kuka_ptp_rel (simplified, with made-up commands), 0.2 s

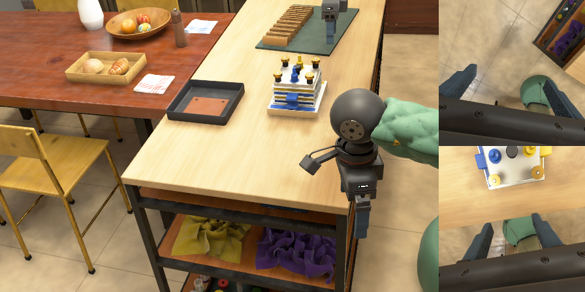R joints 136 47 -112 120 -58 87 82, 598 -171 264, 0 0 -100, -27 -96 0, 64. L joints 142 69 -126 98 108 -100 25, 692 559 261, 0 0 -100, 0 -100 0, 110. Torso joints 460. Base. Camera 859 1207 927, 8 -80 -60, -99 0 -13

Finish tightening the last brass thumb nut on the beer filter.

END
